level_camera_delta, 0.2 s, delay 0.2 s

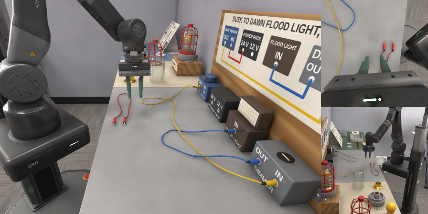R -81 298 635, 5 98 -20, -97 0 -23, 30. Base. Camera 1178, 2 48 88, 100 -5 0

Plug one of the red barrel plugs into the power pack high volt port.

R462537464500513500500 B500500500
